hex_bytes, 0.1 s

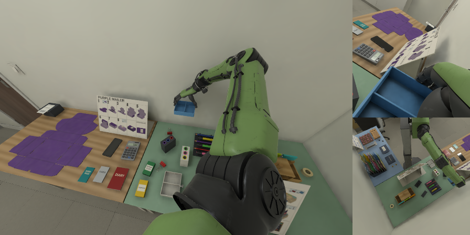R 59 505 598, -1 100 -7, -98 0 18, 96, tips 16 -25 117, 22 116 118, 5 115 121, -12 115 118. Base. Head -49 46. Camera 796, 0 72 70, 100 0 0

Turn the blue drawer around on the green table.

8077FF788800800800000800800800800800800800800800800800800800800800800800
